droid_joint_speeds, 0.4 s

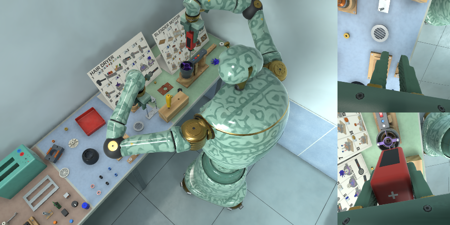R joints 127 26 -93 86 -110 126 -83, 494 -120 1174, 1 0 -100, -99 -16 -1, 42. L joints 96 65 -70 124 147 -132 28, 398 285 1048, 0 0 -100, -99 -16 0, 18. Torso joints 298. Base. Camera -185 541 2029, 41 -29 -86, -63 -77 -4

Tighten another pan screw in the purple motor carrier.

[-0.10, 0.09, 0.05, 0.21, -0.01, -0.09, 0.21, 0.71, 0.00, 0.00, 0.00, 0.01, 0.00, 0.00, 0.00, 0.84, 0.000, 0.000, 0.000, 0.000]
